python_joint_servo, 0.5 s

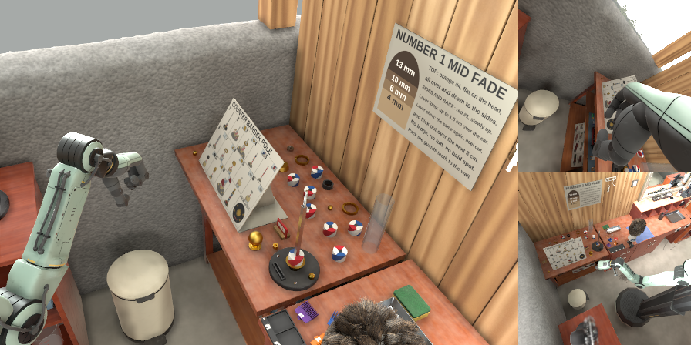R joints -8 19 117 1 -97 -21, 631 88 1074, 9 -19 -98, 91 42 0, 14, tips 22 33 129, 23 80 131, 8 53 90, -13 48 80. Torso joints 744. Base. Camera 86 -573 1836, 68 36 -64, 50 -86 5
arm.servo_j([-0.144, 0.324, 2.042, 0.013, -1.689, -0.360])
arm.gripper.move(0.014)
arm.move_thumb(0.022, 0.033, 0.129)
arm.move_index(0.023, 0.080, 0.131)
arm.move_middle(0.008, 0.053, 0.090)
arm.move_ring(-0.013, 0.048, 0.080)
torso.move(0.744)
base.move(0.000, 0.000, 0.000)

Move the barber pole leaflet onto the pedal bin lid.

arm.servo_j([-0.145, 0.325, 2.040, 0.012, -1.689, -0.359])
arm.gripper.move(0.015)
arm.move_thumb(0.022, 0.032, 0.129)
arm.move_index(0.024, 0.080, 0.131)
arm.move_middle(0.008, 0.053, 0.089)
base.move(0.139, 0.000, -0.002)
